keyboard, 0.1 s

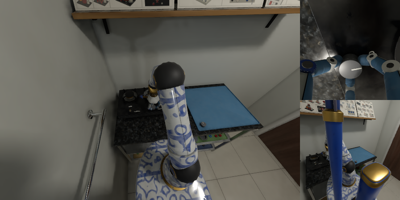R 25 663 491, 0 100 0, 58 0 82, 32, tips 0 -23 145, 21 12 145, -21 13 146. Base. Camera 761, 0 76 65, 100 0 0

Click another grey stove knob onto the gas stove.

> x15
